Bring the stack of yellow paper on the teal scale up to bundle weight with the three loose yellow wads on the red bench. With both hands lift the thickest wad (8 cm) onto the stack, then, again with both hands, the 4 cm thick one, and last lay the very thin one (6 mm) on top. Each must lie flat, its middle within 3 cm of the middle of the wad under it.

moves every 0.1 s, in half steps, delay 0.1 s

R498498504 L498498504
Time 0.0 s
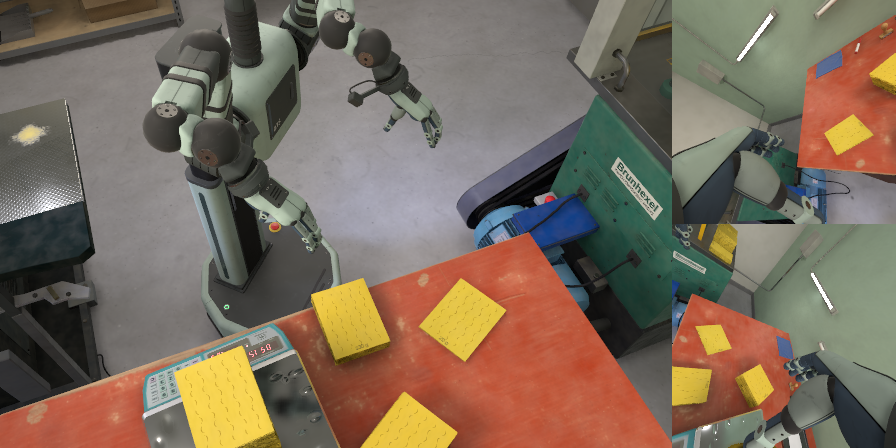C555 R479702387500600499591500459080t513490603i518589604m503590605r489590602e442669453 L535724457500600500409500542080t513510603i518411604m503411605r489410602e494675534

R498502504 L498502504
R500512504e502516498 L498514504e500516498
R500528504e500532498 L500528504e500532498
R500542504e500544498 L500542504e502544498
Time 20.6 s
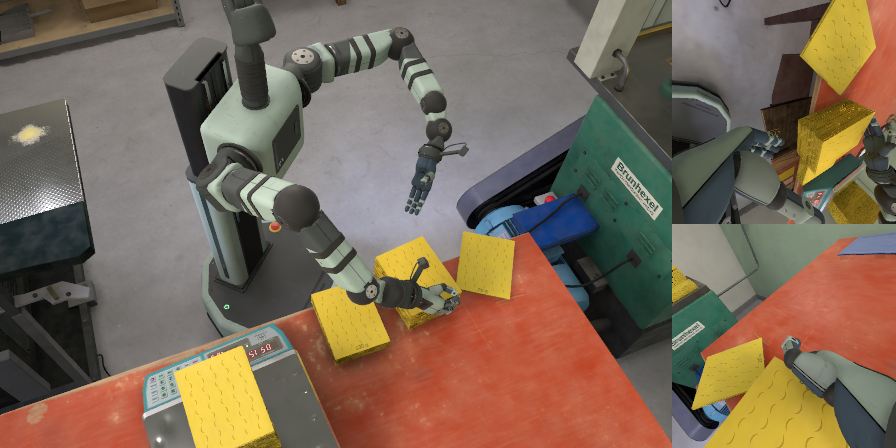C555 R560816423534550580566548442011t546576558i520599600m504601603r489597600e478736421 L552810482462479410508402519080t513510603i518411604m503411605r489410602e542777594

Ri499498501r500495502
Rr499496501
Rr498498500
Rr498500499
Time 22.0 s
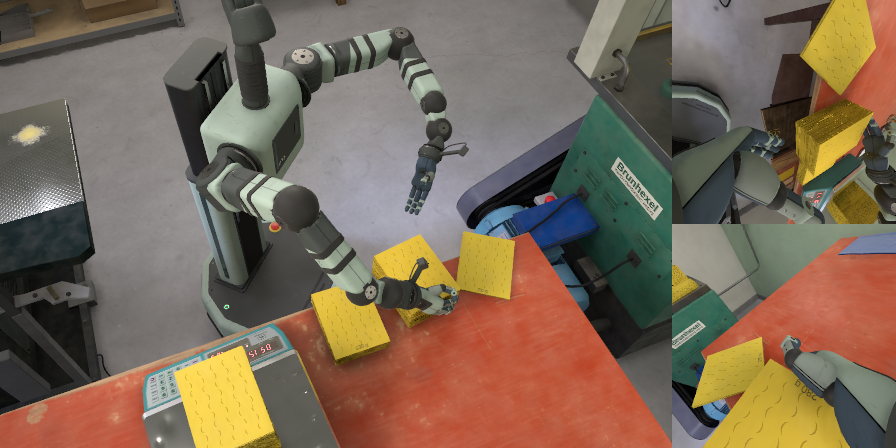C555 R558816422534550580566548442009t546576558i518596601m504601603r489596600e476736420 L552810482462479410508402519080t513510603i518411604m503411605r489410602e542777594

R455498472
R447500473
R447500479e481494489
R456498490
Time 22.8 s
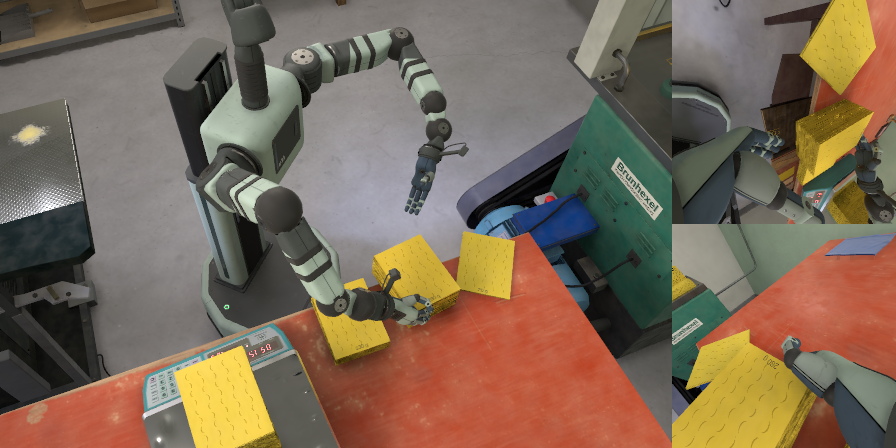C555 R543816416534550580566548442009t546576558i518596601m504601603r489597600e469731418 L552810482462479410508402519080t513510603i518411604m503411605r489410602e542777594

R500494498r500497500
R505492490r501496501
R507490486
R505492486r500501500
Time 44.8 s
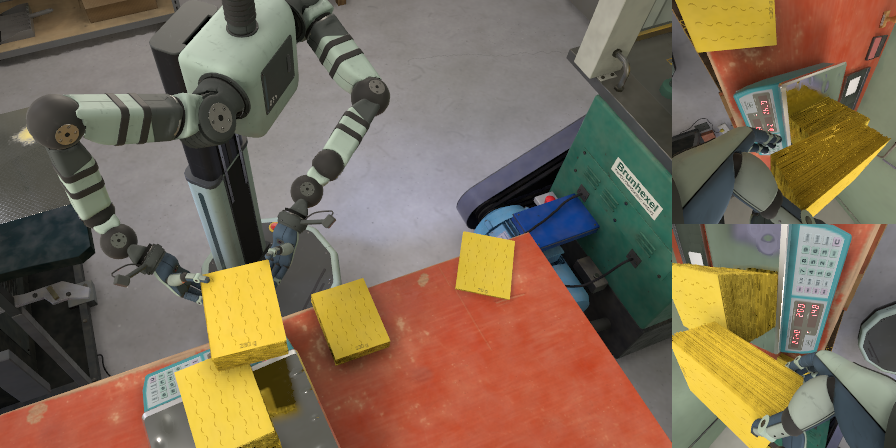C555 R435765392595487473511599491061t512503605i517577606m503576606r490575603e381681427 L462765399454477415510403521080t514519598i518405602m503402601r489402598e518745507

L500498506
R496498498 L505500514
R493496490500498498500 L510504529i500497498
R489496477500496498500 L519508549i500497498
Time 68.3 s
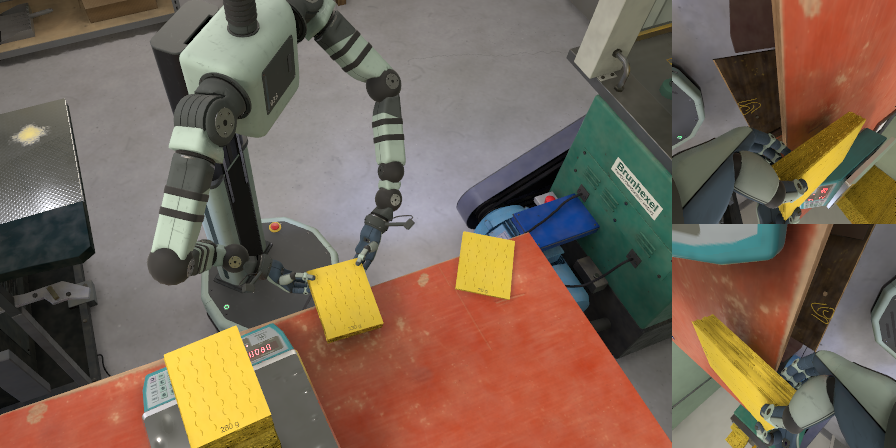C555 R484822428596476488524597497027t513519604i517559605m503558605r490557601e414758404 L511822436453474416512403523031t513480604i517433607m503441606r489440601e529767542

R487458483498494498500 L482456491498492500500
R479442477496490498500 L475440487496490500500
R474430471496488498500 L467428480496488500500
R470424466496486498500 L463424478496488498500
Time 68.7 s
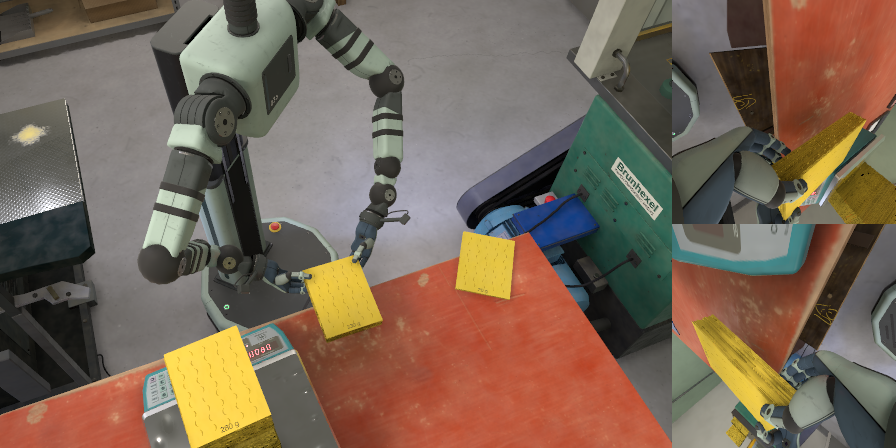C555 R481813424597475494525597497027t513519604i517559605m503558605r490557601e409745399 L507812434458473413511404525031t513481604i517433607m503441606r489441601e531765545

R468424462496488498500 L461422474496486498500
R468424460496488496500 L459424472494488500500
R468424460498488496500 L460424470494488500500e497496482
R468426460498488496500t500518495i500490498m501496499r499499500 L460424470496490498500t498486496r500501500e495494476
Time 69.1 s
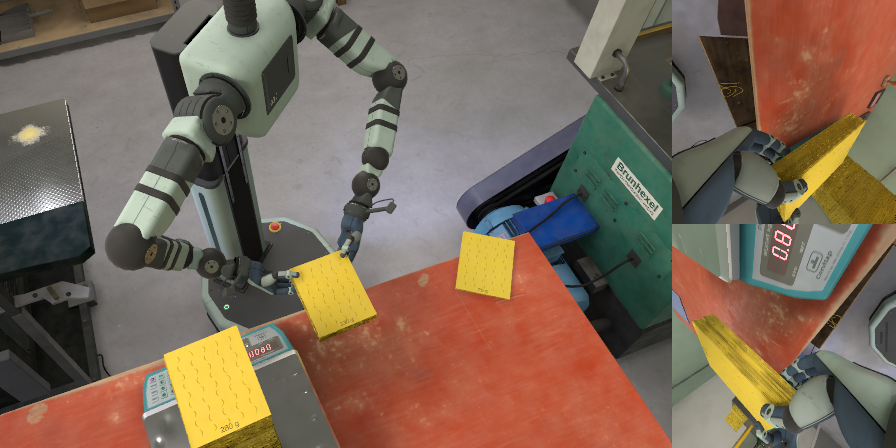C555 R475797416596473503527596497027t513519604i517559605m503558605r490557601e399724399 L499797428465472411507404528031t513481604i517433607m503441606r489441601e532763543

R468424460498490498500e467404520 L462422470496490498500e496490468
R468422462498492498500 L464422468496492500500e496484462
R470422464498492498500 L466422468498492500500e494482458
R474422467498492498500 L468422470500494500500e496476458
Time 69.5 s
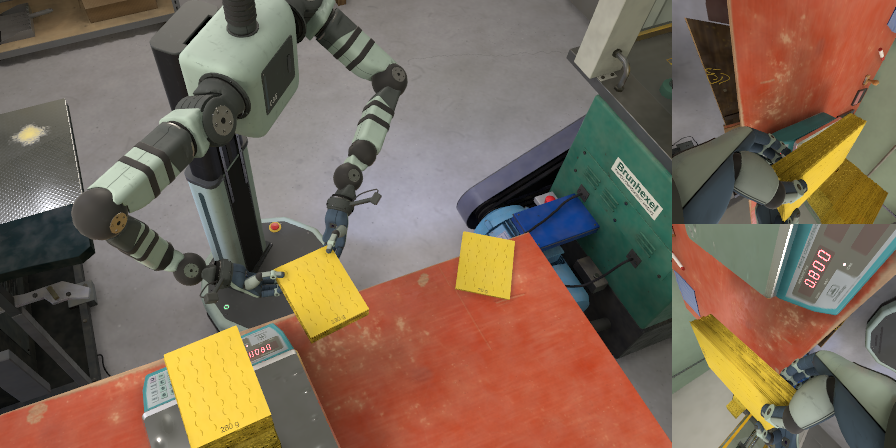C555 R468782407596473510528596498027t512519604i517559605m504559605r489557602e393704404 L492781421471471409504405530031t513481604i517433607m503442606r489442601e532760536

R476420471 L469420474498494500500e496472456
R475416475500496498500 L471416476e496468456
R475416477500496498500 L471416476498496500500e494464454
R473414479 L471414476e491460451
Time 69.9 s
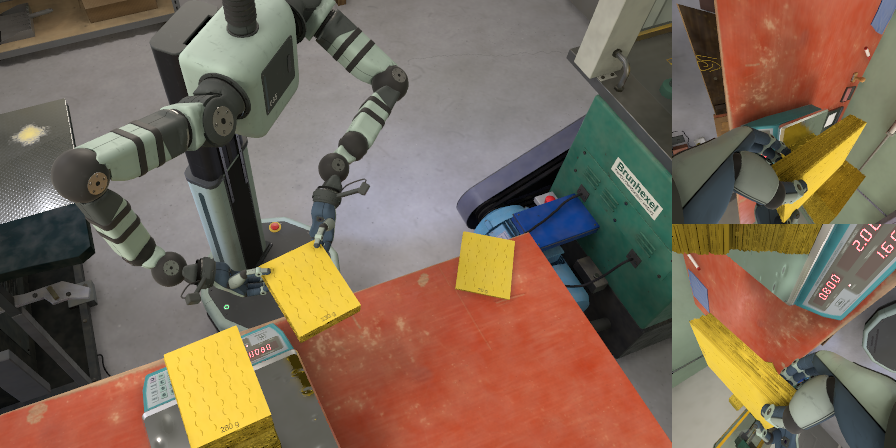C555 R463765400595472513528596499027t512519604i517559605m504559605r489557602e390688413 L486764415474470408502405530031t513481604i517433607m503442606r489442601e531753527

R471416480 L469418476e489460451
R467418482 L465418476500502502500e485458449
R461426482500504498500 L461426476500504502500e481458449
R453432481500508498500 L455432474500508500500e475458449
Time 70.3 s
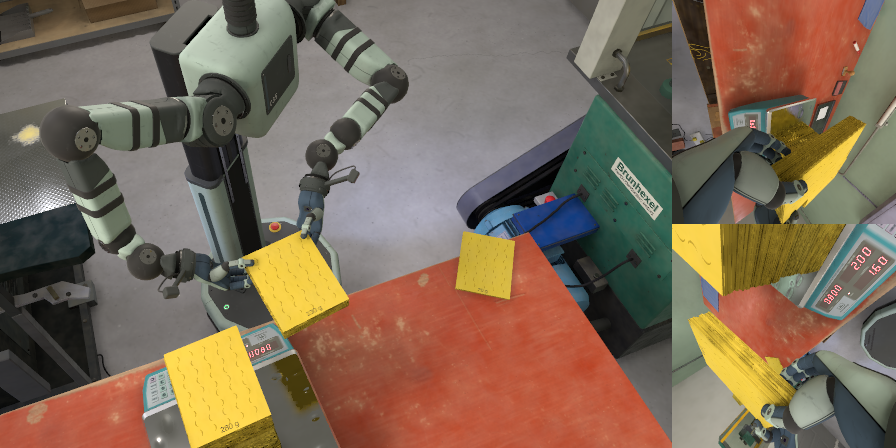C555 R456749395595473514528596499027t512519604i517559605m504559605r489557602e388676424 L479748410474471408503405530031t513481604i517433607m503442606r489442601e529744518

R445450483500512498500 L450450469498512500500
R441468487498514498500 L448468467498514500500
R443488489498516498500 L452488469498516500500
R449504489500516498500e486508507 L455504472500516500500
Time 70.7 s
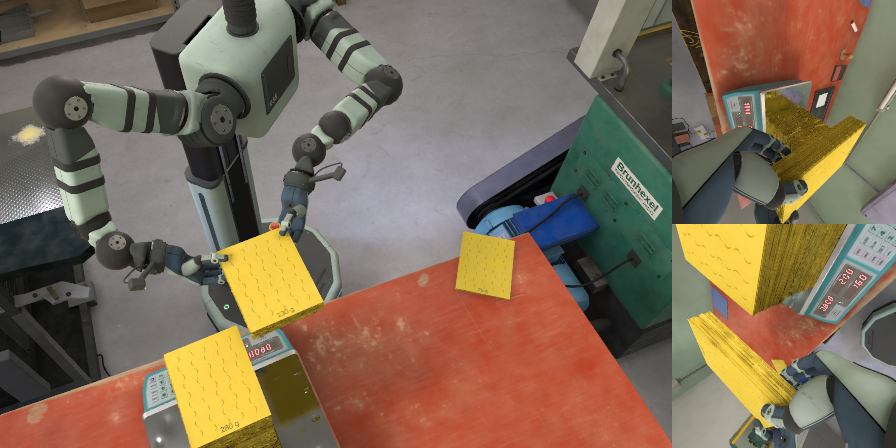C555 R444740391596473505528596496027t512519604i517559605m504559605r489557602e384673433 L469739403466470411505405530031t513481604i517433607m503442606r489442601e523739509

R462518492500514498500e497512486 L467518478500512500500
R474524497500510498500e497516480 L477522485498510500500
R486526499 L486526493
R494526502 L492526500
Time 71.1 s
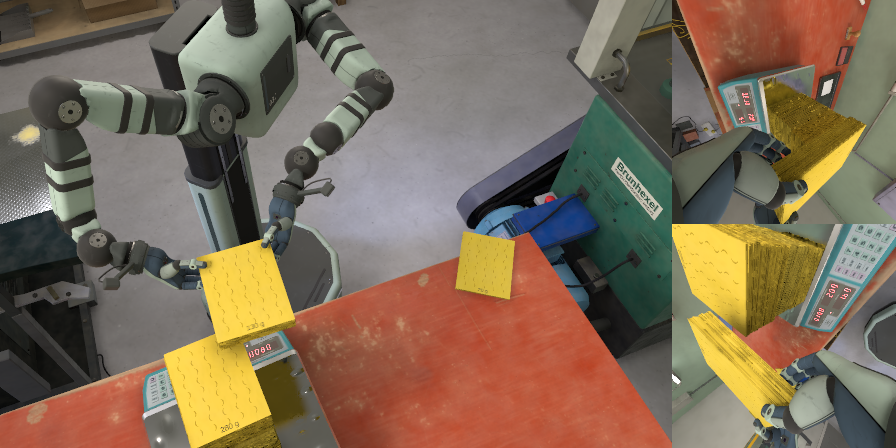C555 R437744389596472496527596494027t512519604i517559605m504559605r489557602e383675431 L463743399458470414508405529031t513481604i517433607m503442606r489442601e519740506

R498526504 L496524504500500500500
R500522504 L498520504t497485496m501515494
R502516504 L500516504
R502512504 L500512502
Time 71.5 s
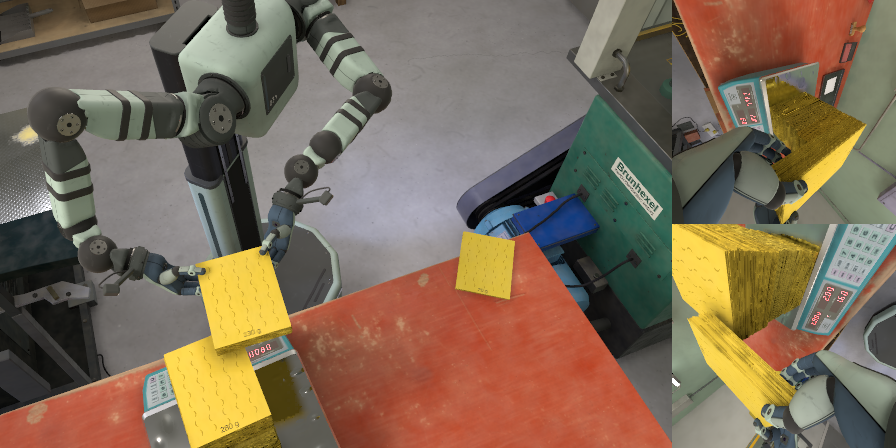C555 R436748389596472496528596494027t512519604i517559605m504559605r489557602e382679428 L462748399458471414508405529031t513481604i517433607m503442606r489442601e519742507

hold
hold
hold
Rt503522493i500487496m500493498r501497500 L498498504500500500500t499492499m501508498
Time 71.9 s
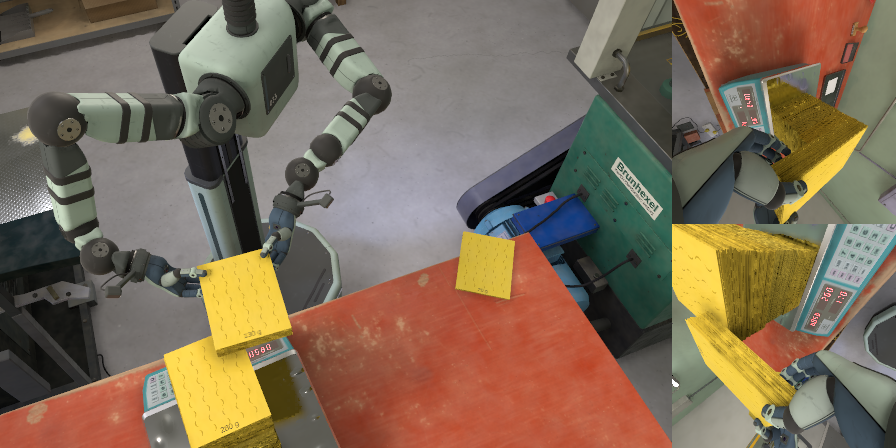C555 R437750389596472496528596493027t512519604i517559605m504559605r489558602e382679427 L462749399458470414508405529031t513481604i517433607m503442606r489442601e519742507

Rt503524493i500486496 Lt499500500m500501500
Rt503526492i500484496m500491498 Lt500501500i500499500m500499500r500499500
Rr500496499
Lt500500499i500498500m500499500r500498500
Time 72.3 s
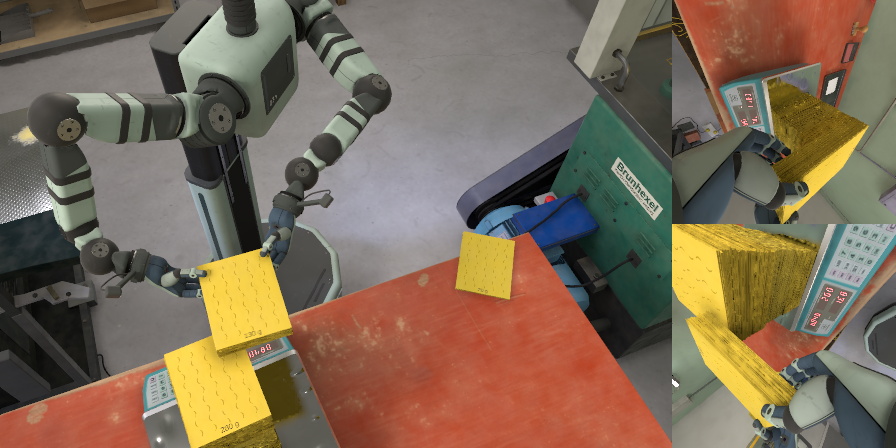C555 R437750389596472496528596493027t512519604i518559605m504559605r490557602e382679427 L462749399458471414508405529035t513484605i517432607m503441606r489441601e519742507

Li500498500m500499500r500498500
Lt500504500i500495500m500494500r500495500
Lt500508500i500495499m500489499r500491501
Lt500513500i500494499m500488499r500488501
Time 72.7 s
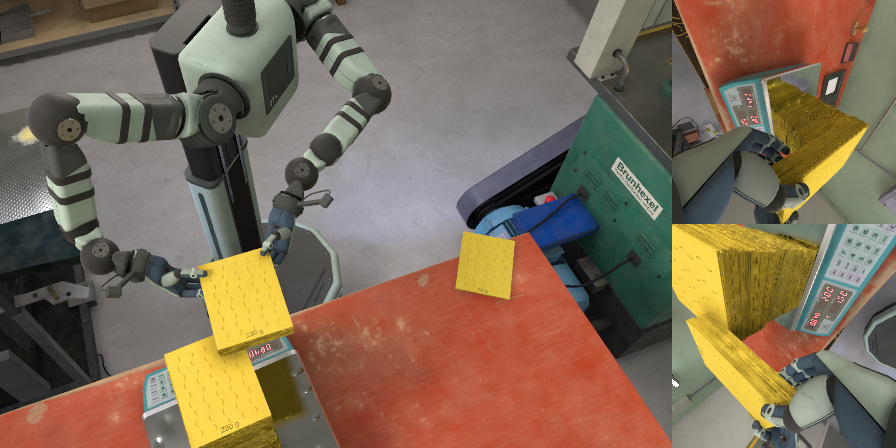C555 R437750389596472496528596494027t513519604i519559605m504558606r489557602e382679427 L462749399458471414508405529044t513488604i517428607m503435606r489436602e519742507

Lm500489499r500489500
Lt500505500i500498499m500494500r500493500
hold
R496498500 L501500510i500501500
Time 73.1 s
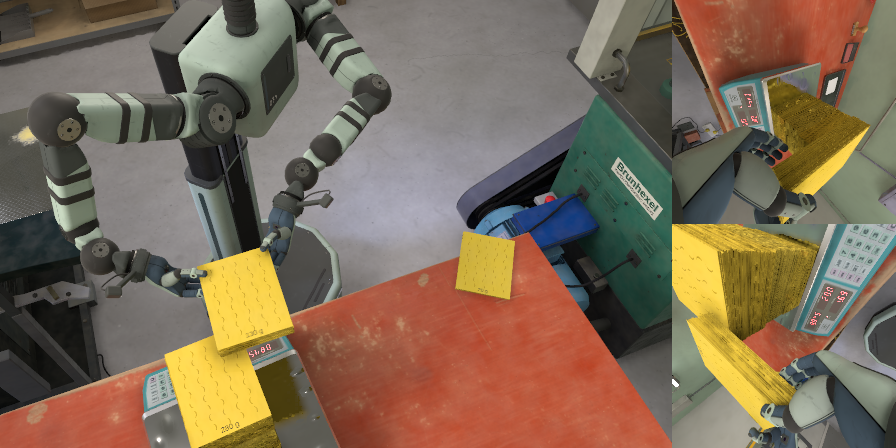C555 R437750389596472496528596494027t513519604i519559605m504558606r489557602e382679427 L462749399458471414508405529060t513497604i518424605m503425605r489425602e519742507

R494498494 L507502522
R489498483 L520504543
R483498473500498500500 L532506566500498500500
R478498463500496500500 L548508581502496500500e551522565
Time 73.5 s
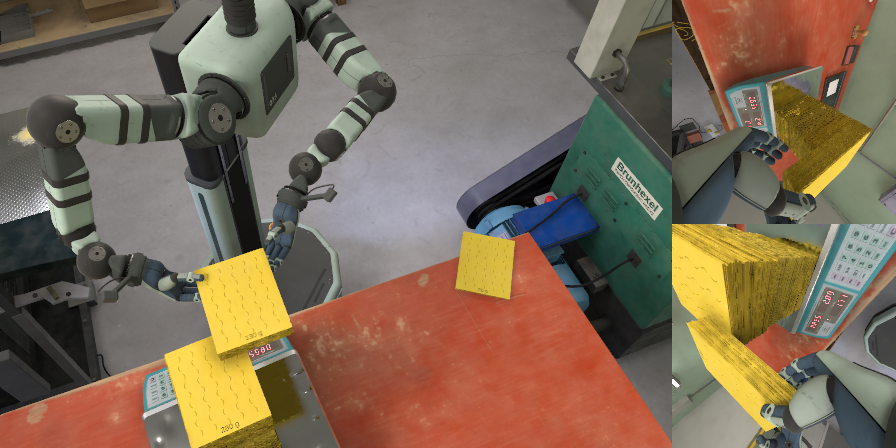C555 R435750385596472497528596494027t513519604i519558605m504558606r489557602e381681427 L466750406459471414508405529059t513497604i518425606m503425605r489425602e525744513

R474498457500494500500 L559510587504494500500
R473498452500494500500 L567512588504492500500
R473498452500494500500 L574514584504490502500
R472498454 L576514582504490502500
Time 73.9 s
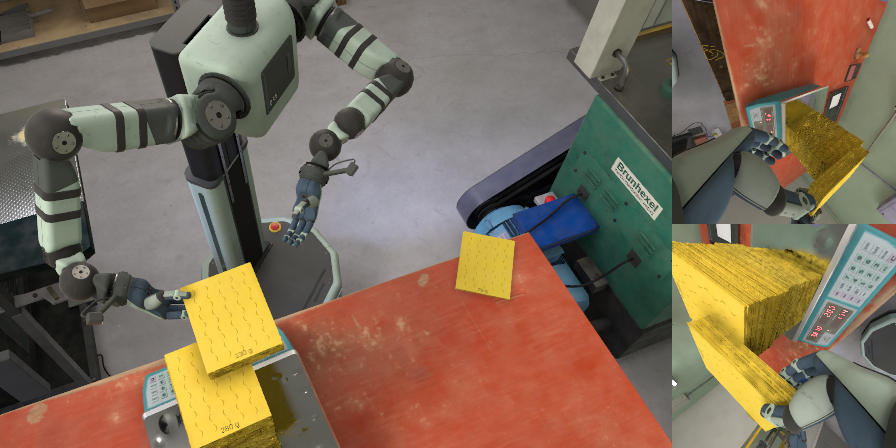C555 R429750375596473502528596495027t513519604i519558606m504558606r489557602e377689425 L481753424464473411507404526059t513497604i518425606m503425605r489425602e536747531

R472498454500496498500 L578512580504488500500e535508594
R474498455500496498500 L578512582504488500500
R474498459500496500500t503526491m500491497 L578512582504488502500
R478500463500496500500 L576512578504490502500
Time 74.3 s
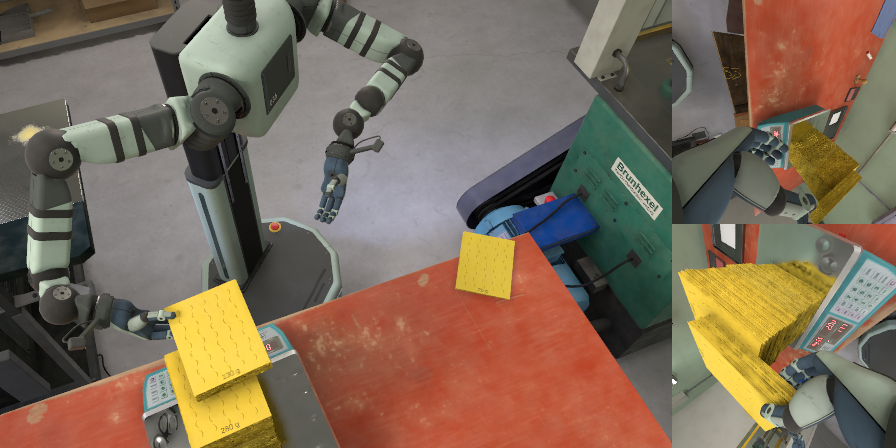C555 R424749365596472505528596496027t513519604i518558606m504558606r489557602e373700423 L498756440472476407505403524059t513497604i518425606m503425605r489425602e543748552

R484500471 L570512572504490502500
R487500479500498498500 L557510559504492500500
R491500487 L538506542502494500500e497500548
R494500494 L523502525502496500500
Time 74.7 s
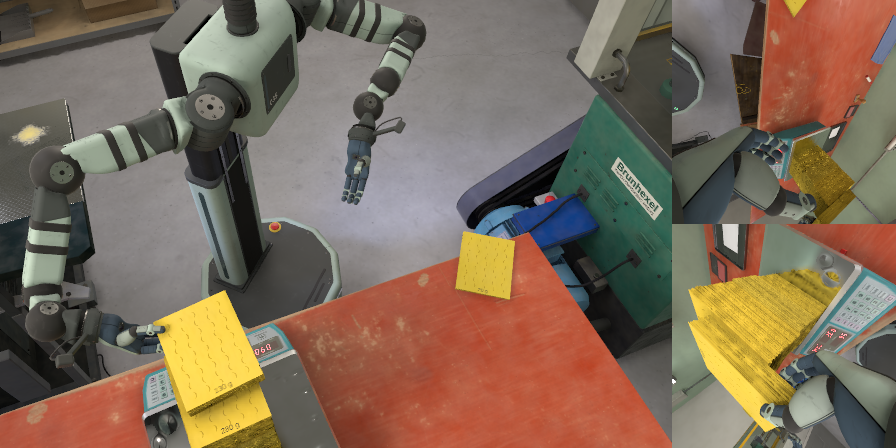C555 R421749360596472507528596496027t514519604i518558606m504558605r489556602e372709422 L510758452478478405505402521059t513497604i518425606m503425605r489425602e544746567

R496498498
hold
hold
hold
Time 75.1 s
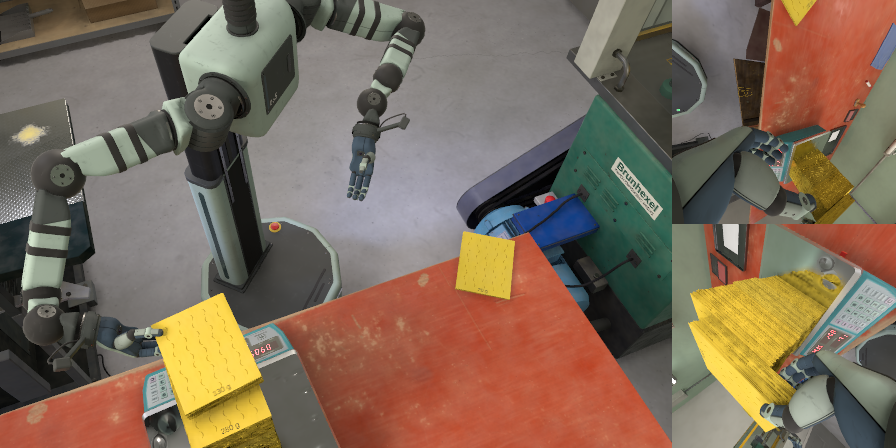C555 R421749359596472507528596496027t514519604i518558606m504558605r489556602e372709422 L511759453479479405505402521059t513497604i518425606m503425605r489425602e544746569

R500498504500498500500t501514497i499492498m500496499r500499500 L505500512500498500500
R500496504t499500500i500499500m500499500r500499500 L515504523500496500500
R500494504t500499500i500501500m500501500r500501500 L528508538502492500500
R498492506 L537512550506488502500
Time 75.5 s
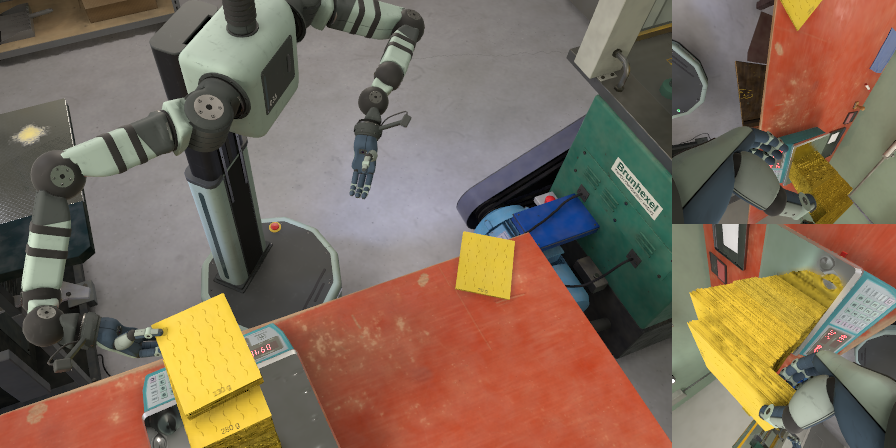C555 R421749359596472507528596497031t513515605i518559606m504559606r489557602e372709422 L515760457482480404504402520059t513497604i518425606m503425605r489425602e544745574

R498492506t501501500i500501500m500501500r500502500 L543514560508484502500
R500492504i500501500m500501500 L548516567508482502500
Rt500498499i500504499m500505499r500505500 L550516569508482500500e480490569
R500496502t499495499i500508499m500508499r500509500 L550518569508480500500
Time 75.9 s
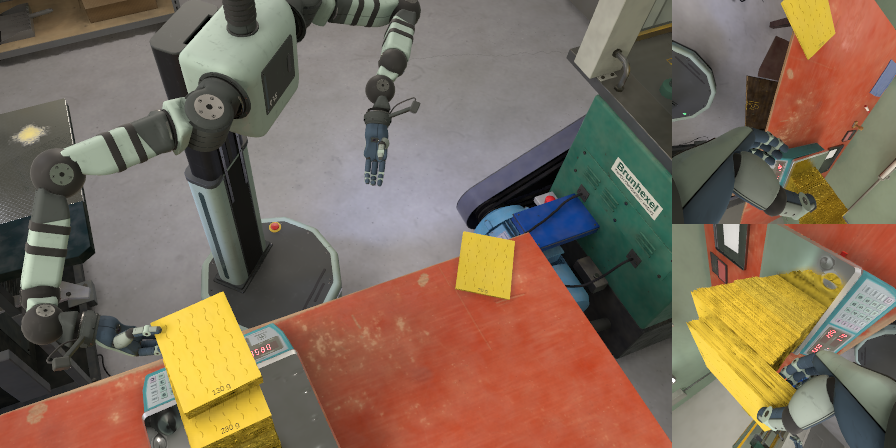C555 R421748359596472507528596497035t514514605i518562606m504562606r489560602e372709422 L525763469494485401503401515059t513497604i518425606m503425605r489425602e541742588

Rt499492499i499511499m500512499r500513500 L548518567508480502500
Rt499491500i499511500m500511500r500512500 L550518567508482502500
Rt500491500i500510500m500510500r500511500 L550516567508482502500
Rt500490500i500509500m500509500r500510500 L550516569506482502500
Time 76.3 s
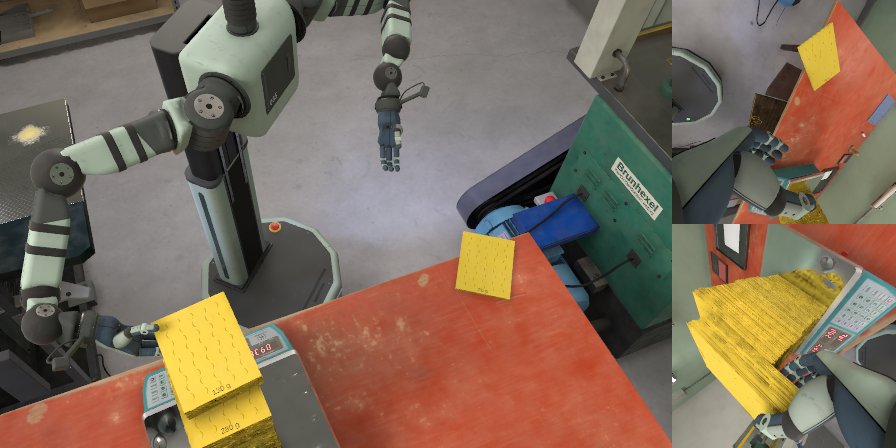C555 R421748359596472507528596497058t513505604i518575605m504575605r489574602e372709422 L537767483508491401503400509059t513497604i518425606m503425605r489425602e536738601

R498496504i500506500 L550518569506482502500
Rr500504500 L550518569508480502500
R496498506 L546516569510480501500
R494500508 L544516568508480500500
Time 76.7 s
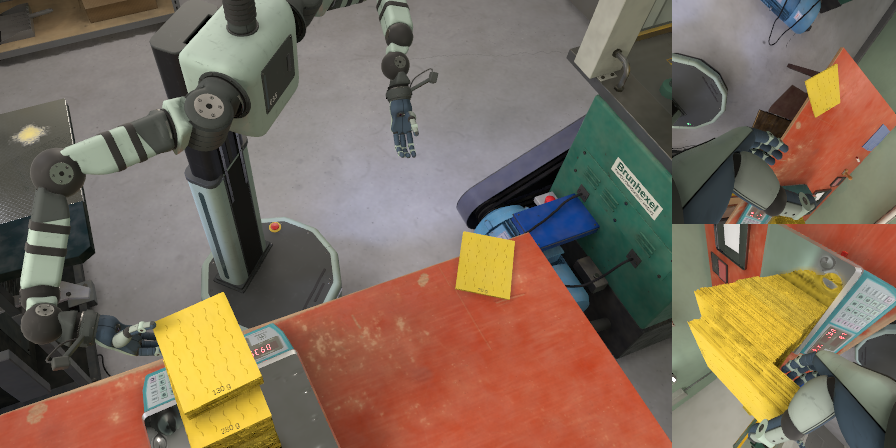C555 R421748359596472507528596497071t513497604i518581605m504581605r489581602e372709422 L548771497521497402504400504059t513497604i518425606m503425605r489425602e529733611

R483500515 L540516574508478502500
R475500525 L536514578510478503500
R468500532500502500500 L532512580510476503500
R470498538500504502500 L530514578510476503500
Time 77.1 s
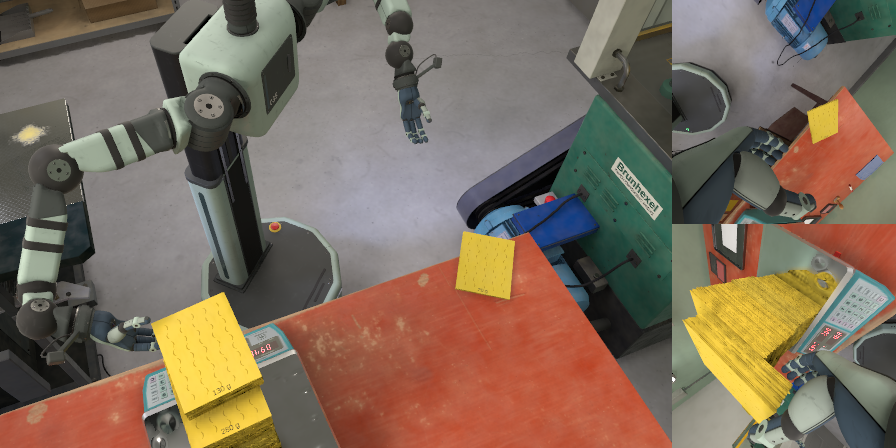C555 R416748363596472507528596497071t513497604i518582605m504581605r489581602e370708426 L556775512537504407505400498059t513497604i518425606m503425605r489425602e521728620

R484490545500508504500 L530514578510476503500
R501482548502514506500 L532514580510476503500
R521474549504518508500e533392514 L534514580510476503500
R535468548504522508500e551384513 L534514578510476503500
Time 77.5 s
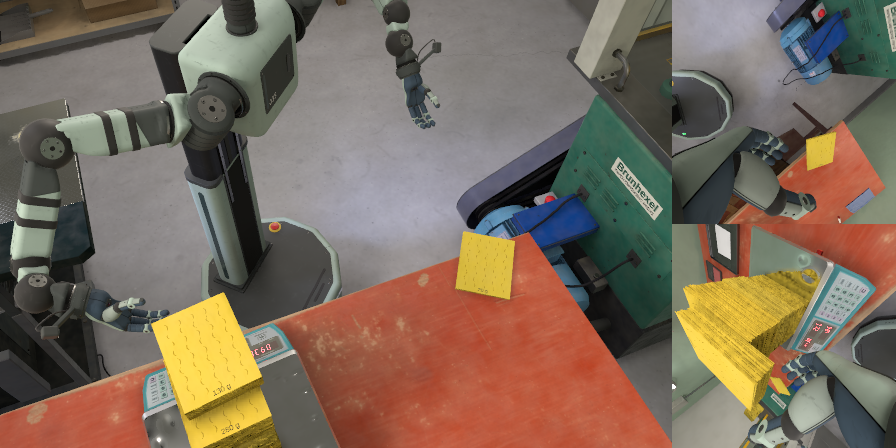C555 R416746372597476497524597496071t513497604i518582605m504581605r489581602e372692430 L563778529552511415508401492059t513497604i518425606m503425605r489425602e514723626

R544466544504524508500e561390513 L530514570510478503500
R546466539503524510500e572400510 L527512564508480502500
R547468529506522508500e572416508 L520508545506486502500
R547472519504518508500e568434508 L512506529504492502500
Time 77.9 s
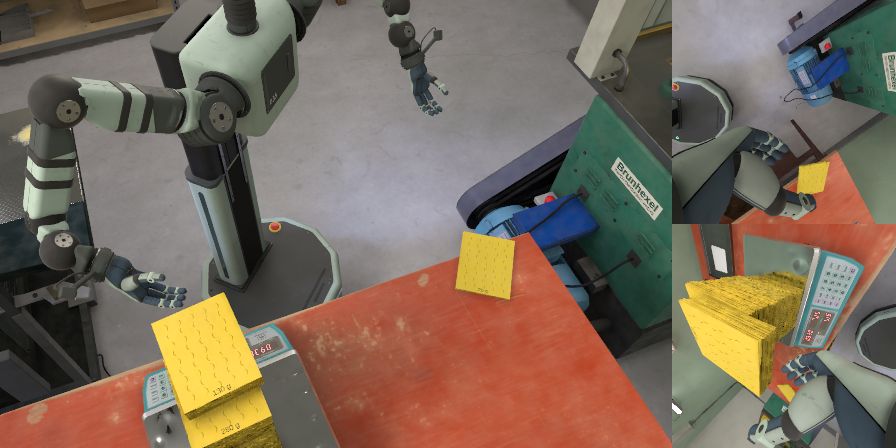C555 R425739380596483480517598495071t513497604i518581605m504581605r489581602e386671433 L569781542563516424511401488059t513497604i518425606m503425605r489425602e509721628

R535480512504514506500e560454497 L505502512502496500500
R524488507502510504500e553472487
R510494503e529488488
Re510498495
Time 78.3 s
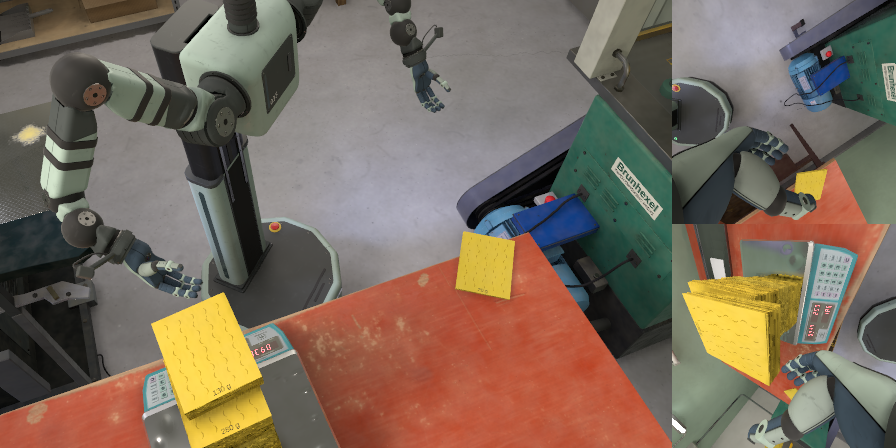C555 R431736381595486472513599496071t513497604i518581605m504581605r489581602e397664431 L570781544564517425511401487059t513497604i518425606m503425605r489425602e508721629

hold
hold
hold
hold
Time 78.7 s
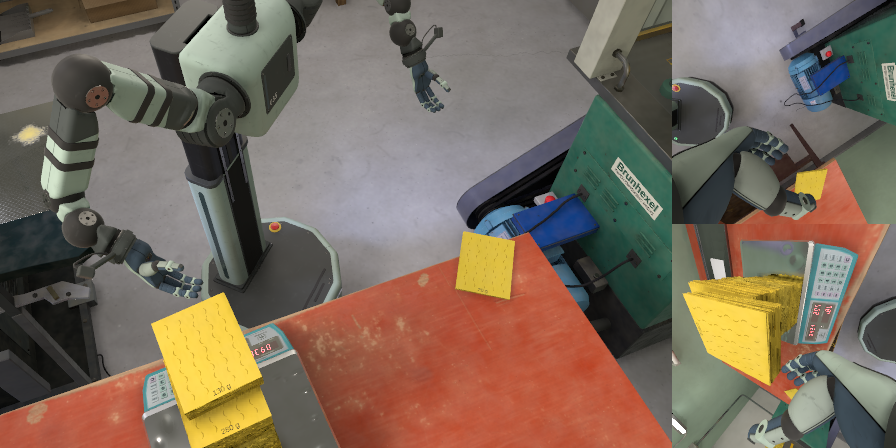C555 R431736381595486472513599496071t513497604i518581605m504581605r489581602e397664431 L570781544564517425511401487059t513497604i518425606m503425605r489425602e508721629

hold
R498500500
hold
R498500500 L498500500
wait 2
R500500498 L500500502
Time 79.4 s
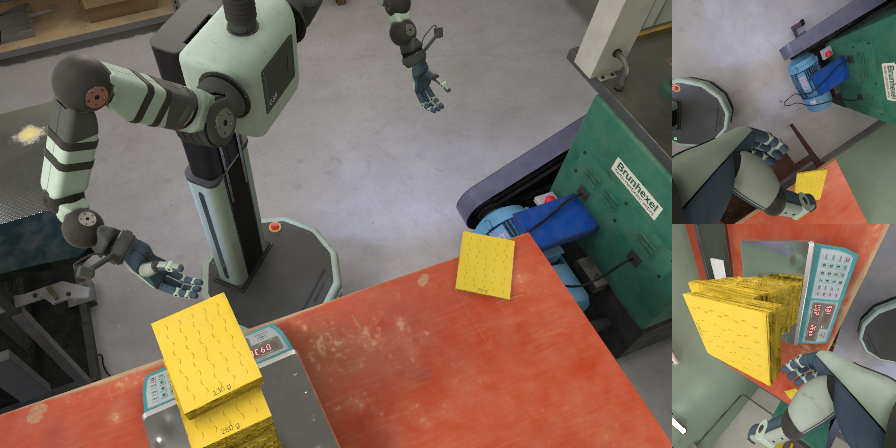C555 R431737381595486472513599496071t513497604i518581605m504581605r489581602e397664431 L570781543564517425511401487059t513497604i518425606m503425605r489425602e508721628

R502500492
R505502486
R507502480
R509502474
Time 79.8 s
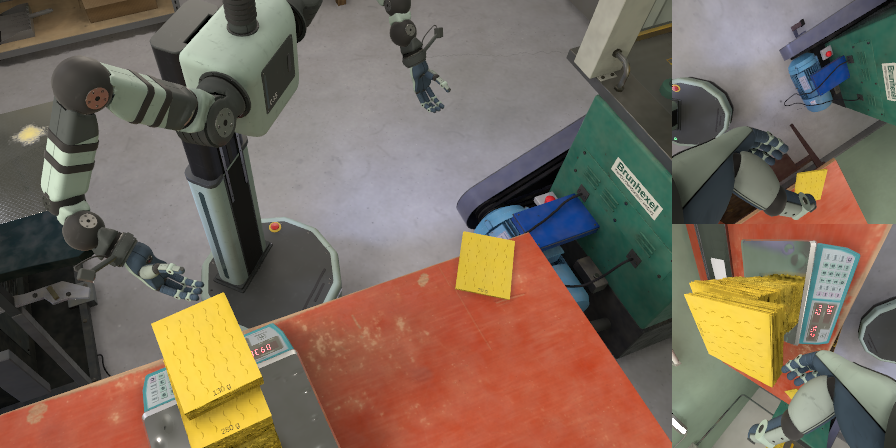C555 R432737379595486472513599496071t513497604i518581605m504581605r489581602e397665430 L570781544564517425511401487059t513497604i518425606m503425605r489425602e508721628

R511500473
R514500471
R514500471
R514500471
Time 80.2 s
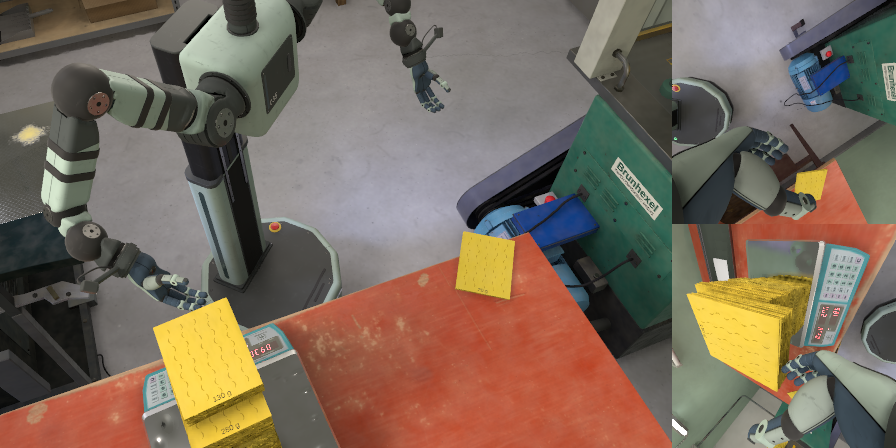C555 R434737373595486472513599496071t513497604i517581605m504581605r489581602e397667427 L570781544564517425511401487059t513497604i518425606m503425605r489425602e508721629

R513498473
R511498475
R509498476
R507500482
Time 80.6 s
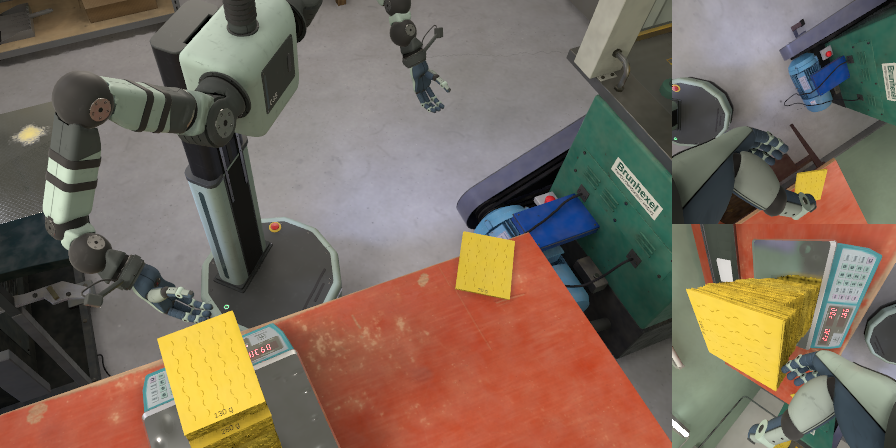C555 R437737367595486472513599496071t513497604i517581605m504581605r489581602e397668425 L570781544564517425511401487059t513497604i518425606m503425605r489425602e508721629

R505500488
hold
hold
hold
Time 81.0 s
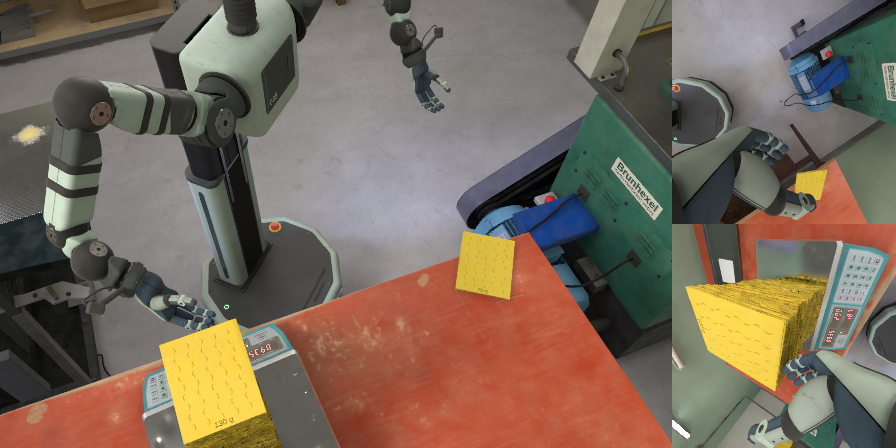C555 R438737365595486472513599496071t513497604i517581605m504581605r489581602e397669424 L570781544564517425511401487059t513497604i518425606m503425605r489425602e508721629

R497500510500498500500t500505500i500495500m500496500r500497500
R497502518t500509500i500492500m500492500r500493500
R502510530500492500500t500512500i500489500m500490500r500490500
R512520543500486500500t500512500i500489500m500489500r500489500e509502488
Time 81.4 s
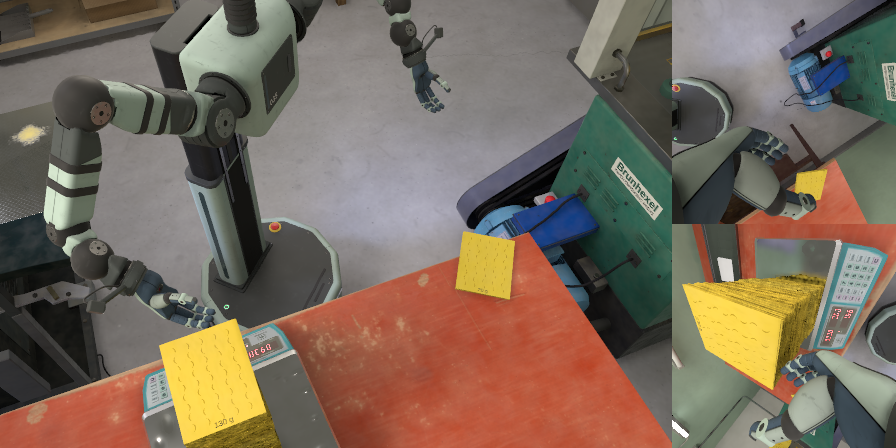C555 R438738367595486473513599496060t513503604i517575605m504576605r489577602e397668425 L570781544564517425511401487059t513497604i518425606m503425605r489425602e508721628

R527536554502480500500t500512500i500489500m500489500r500489500
R541550554504480500500t500504500i500497500m500499500r500493500
R555560555504482498500t501518497i500490499m500496499r500494500
R563564555504484498500t500499500i500498500m500498500r500499500
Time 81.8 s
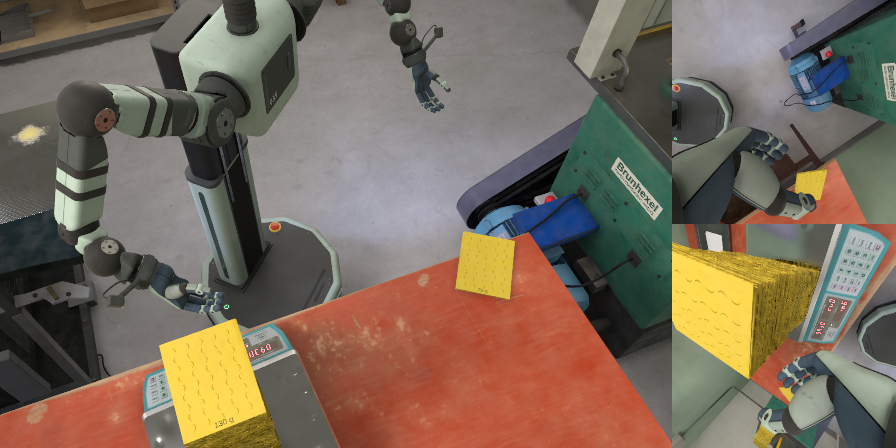C555 R445746378598486486514599499039t513514604i517565605m504567605r489565602e400671419 L570781544564517425511401487059t513497604i518425606m503425605r489425602e508721628

R565564556504488498500t500500501i500497500m500496500r500498500e522530459
R567564558504490498500t500501500i500498500m500499500e520536457
R567564556504492498500t501519495i500490498m500496499r500498500e514542459
R567562556504492498500t500499500i500501500m500498500e508550460
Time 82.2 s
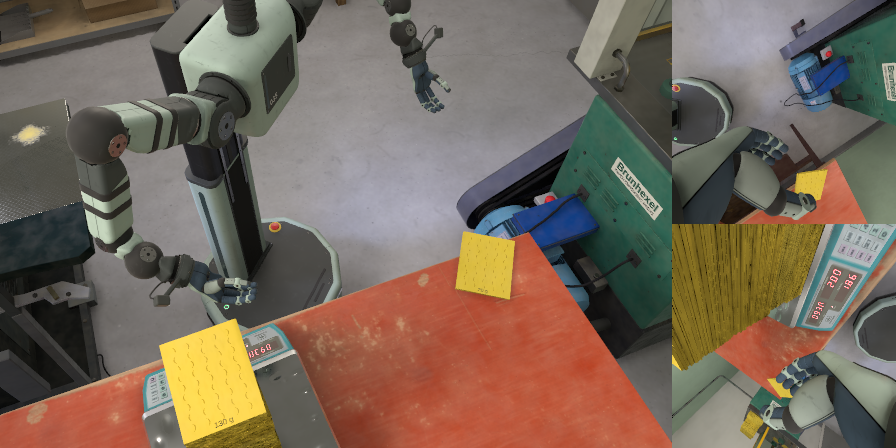C555 R459759390599485494516599503029t513520604i517560605m504563605r489563602e403679410 L570781544564517425511401487059t513497604i518425606m503425605r489425602e508721628

R569564556504492498500e504558460
R571562556m500500501e500566462
R569560556502496500500e494574466
R571560558502496498500e494586466
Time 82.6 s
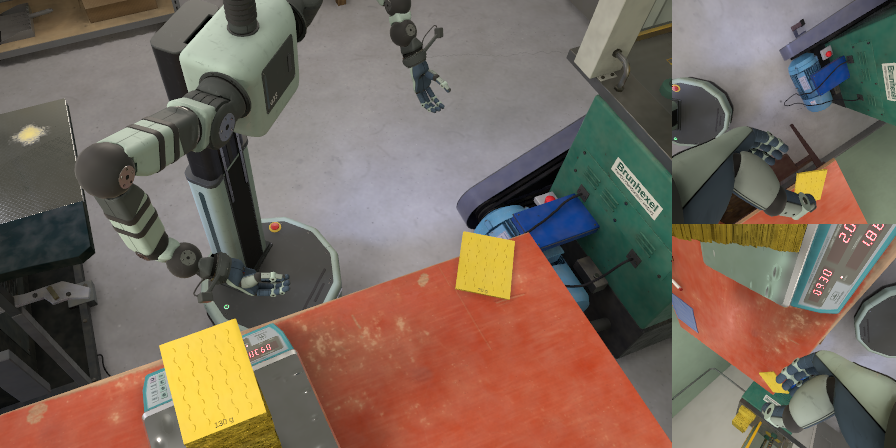C555 R475773402599483498517598506031t513518604i517561605m504562605r489562602e403693402 L570781544564517425511402487059t513497604i518425606m503425605r489425602e508721629

R571558558502496498500e498598470
R571558558
R573558558502500500500
R575556558
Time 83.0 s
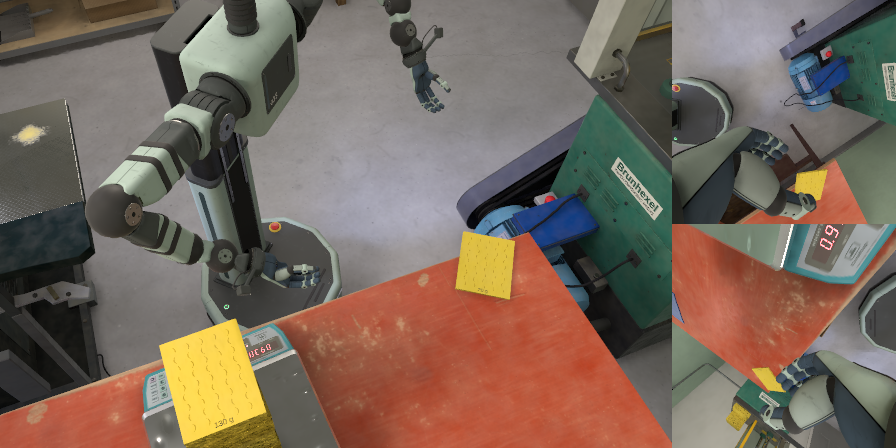C555 R490785414598482500518598508032t513517604i517562605m504561605r489562602e403715397 L570781544564517425511402487059t513497604i518425606m503425605r489425602e508721629

R575554558502502500500
R575552560502502500500
R575552562502502500500
R575552560500504502500e538624530
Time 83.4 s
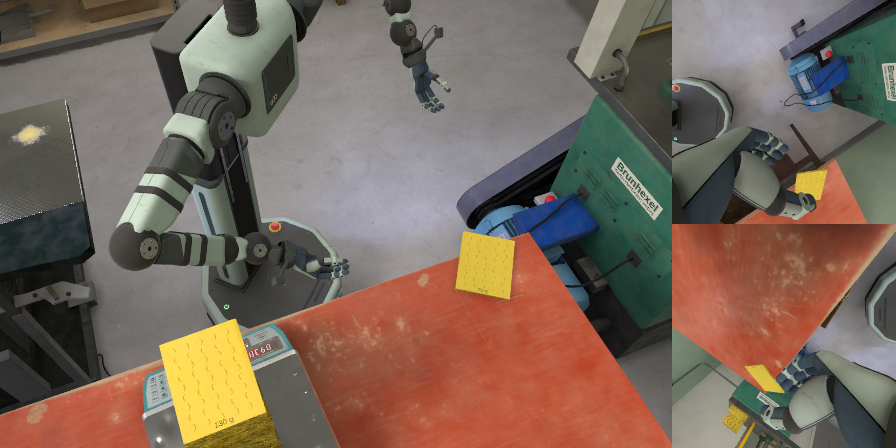C555 R506796426598481498519598509032t513517604i517562605m504561605r489562602e407742399 L570781544564517425511402487059t513497604i518425606m503425605r489425602e508721629

R575552560500506504500
R575550562500508504500
R577546564500508504500
R577546566500508506500
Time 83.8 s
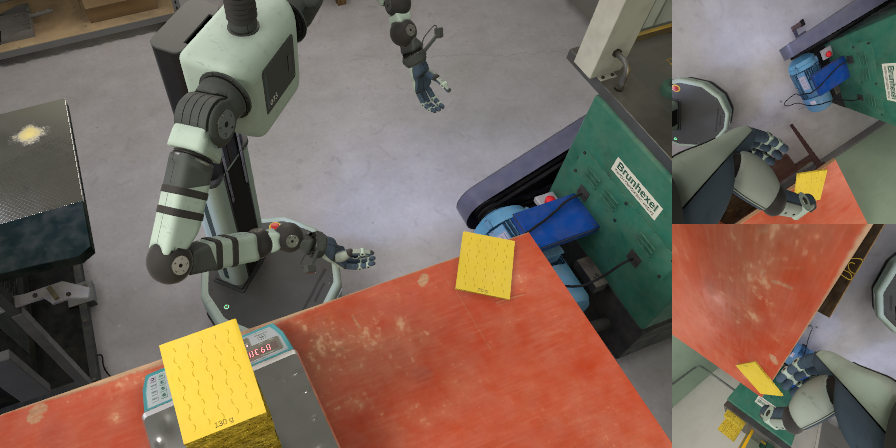C555 R522807438598483494517598508032t513517604i517562605m504561605r489562602e419766408 L570781544564517425511402487059t513497604i518425606m503425605r489425602e508721629

R575542566497508510500e570584570
R572540568497510512500
R572540570495512514500
R574540570493512514500
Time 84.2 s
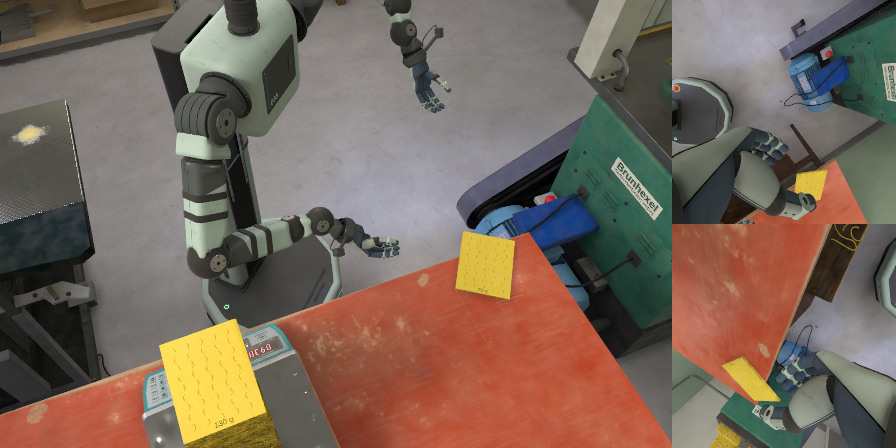C555 R539816452599490487511599505032t513517604i517562605m504561605r489562602e435781424 L570781544564517425511402487059t513497604i518425606m503425605r489425602e508721629

R575540566493510514500
R575542564491508514500
R575544560489508511500
R575544556490506507500
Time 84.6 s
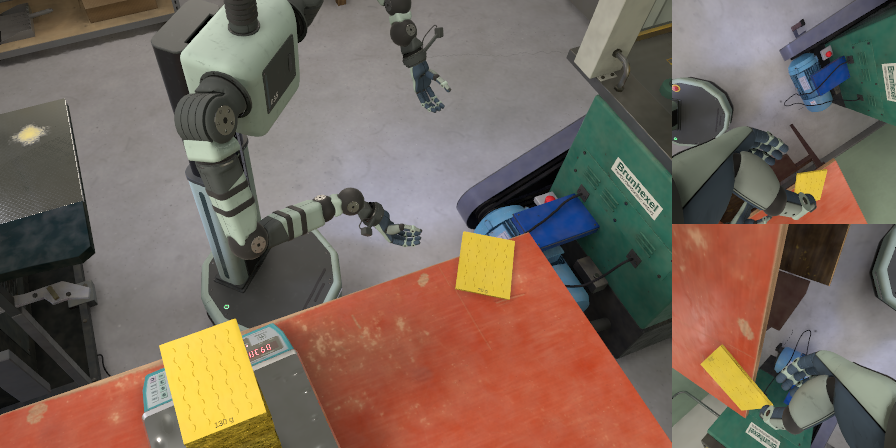C555 R555825466598498481501600499032t513517604i517562605m504561605r489562602e454787442 L571781544564517425511401487059t513497604i518425606m503425605r489425602e508721629

R571544550490506505500
R564540542490504503500
R546530531492502502500 L496498498
R529520518496502502500
